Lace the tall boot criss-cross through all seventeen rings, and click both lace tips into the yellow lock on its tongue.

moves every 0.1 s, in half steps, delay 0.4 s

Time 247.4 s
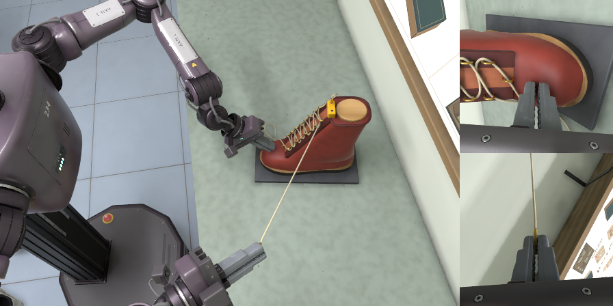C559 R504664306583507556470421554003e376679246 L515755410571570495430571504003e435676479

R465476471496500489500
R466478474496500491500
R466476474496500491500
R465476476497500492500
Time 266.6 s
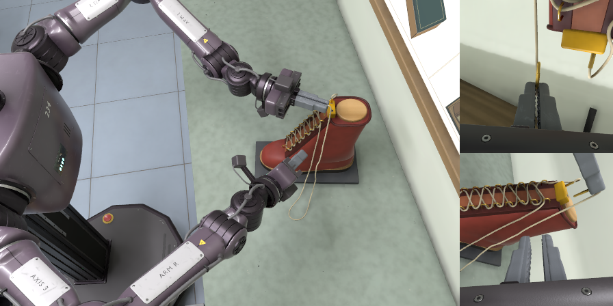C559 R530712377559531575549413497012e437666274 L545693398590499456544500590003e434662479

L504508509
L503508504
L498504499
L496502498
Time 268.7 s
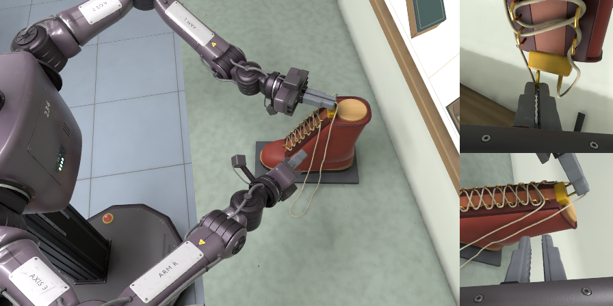C559 R529712378559531575549413497012e438666274 L550698403590497457543500590003e435666478

Le504506496
L498528499
L498522499
L498516499
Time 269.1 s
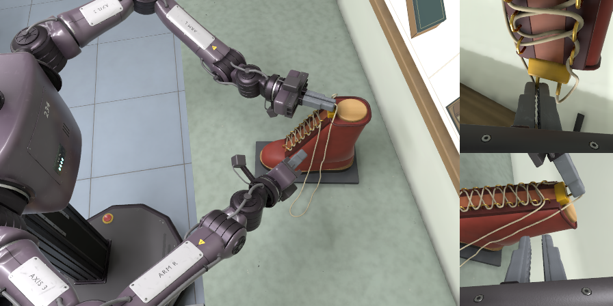C559 R529712378559531574549413497012e438666274 L550700403590496457543500590003e435670478

L498508499
L498502499
L498498499
L496494500
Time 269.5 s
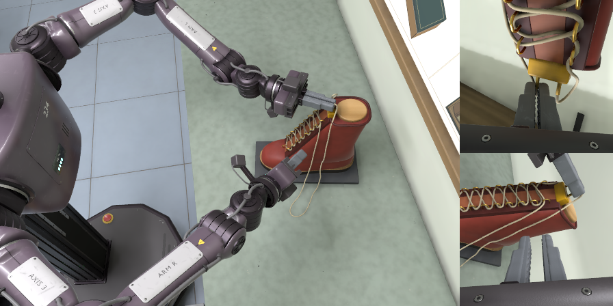C559 R529712378559531575549413497012e438666274 L550700403590496457543500590003e436670478

hold
hold
hold
L496496498
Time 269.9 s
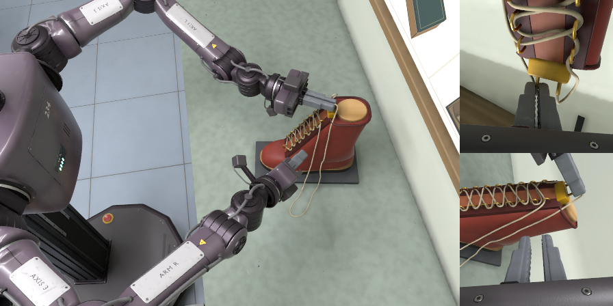C559 R530712377559531575549413497012e438666274 L550700403590499456544500590003e435669479

L496498498500500500510
L498500499500500500507
hold
hold
L496500500
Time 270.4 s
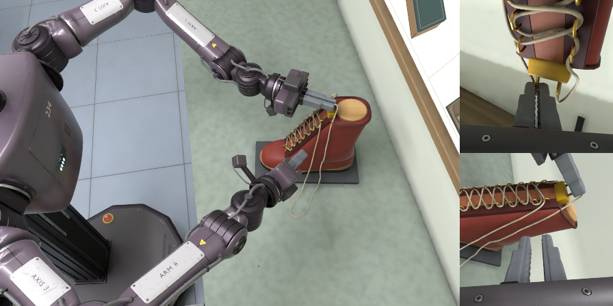C559 R530712378559531575549413497012e437666274 L550700403590499457543500590003e435668479

L492500503
R496498500500500500538 L486500506
R493496496 L480500508
R489494490 L474500512
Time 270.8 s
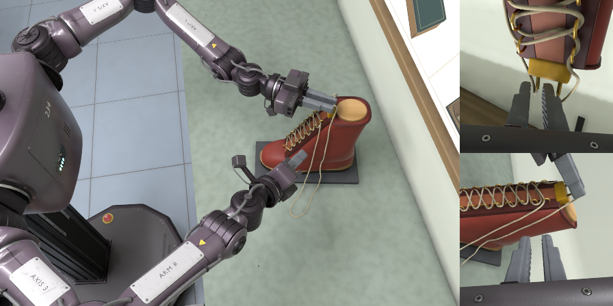C559 R530712377559531574549413497012e437666274 L551700403590499456544500590011e435669479

R483490480 L468500515
R477486470 L459502515500498500540
R473484469 L443506511501492503540e478494521
R472486470 L432512511502484505540
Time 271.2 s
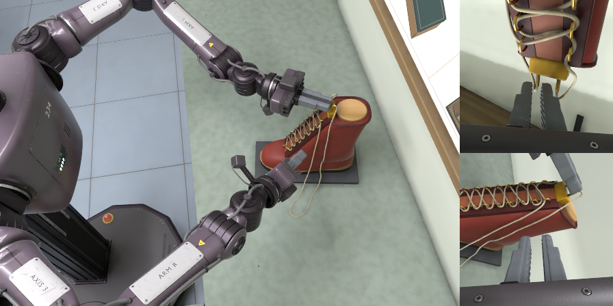C559 R529712377559531575549413497012e437666273 L548700404590499457543500590009e433668481

R479490478 L432514506503478508540
R488494487 L441516502503478508540
R495498493 L458512499502484505529
L473508500503488504500
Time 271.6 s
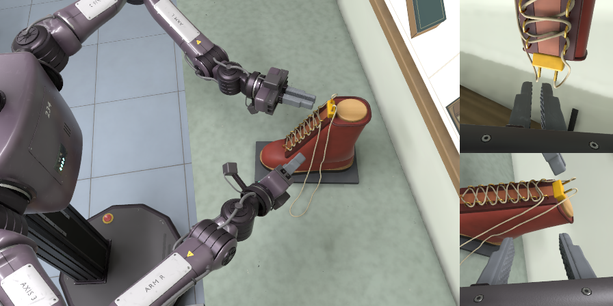C559 R524709371559531574549413497050e432665268 L537702408592501461539500592010e428668487

L485504499
R497498501
hold
hold
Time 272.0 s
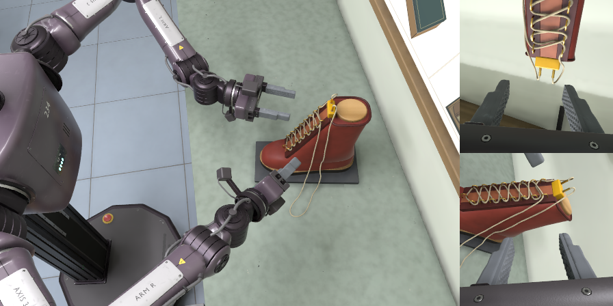C559 R522708368559531574549413497050e429665265 L526705408596506474526500597060e425668490

hold
hold
hold
hold
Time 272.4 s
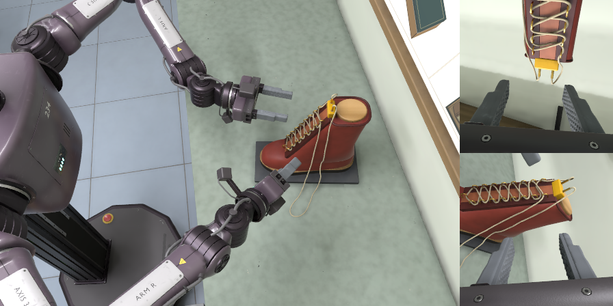C559 R522708368559531575549413497050e429665265 L525705408597507476524500597060e425668490

L497498501
hold
hold
hold
